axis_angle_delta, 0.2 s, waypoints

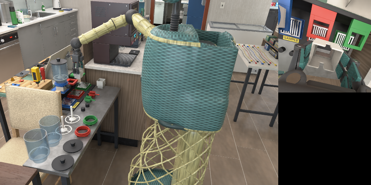R 758 -516 234, 4 -7 -100, -11 -99 7, 67. Base. Camera 125 1157 952, 6 -88 -46, -99 -10 4

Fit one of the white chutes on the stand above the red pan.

position: 3.8 1.9 1.0; rotation: -0.64 -0.72 0.28 1.5; gripper: 5.8
base: 0.0 0.0 0.0
